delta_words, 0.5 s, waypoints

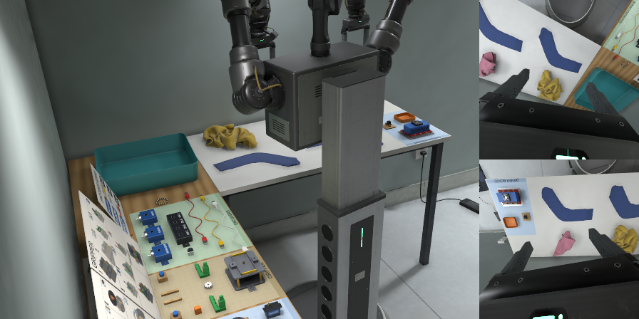R 461 619 2220, 0 100 0, -86 0 -52, 110. L 40 618 2022, 0 100 0, -86 0 -52, 110. Base. Camera 1074, -3 46 89, 100 7 0

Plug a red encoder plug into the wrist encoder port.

R right 1 up 1 near 2 tipaway 0 L right 1 up 1 near 2 tipaway 0 B507500521
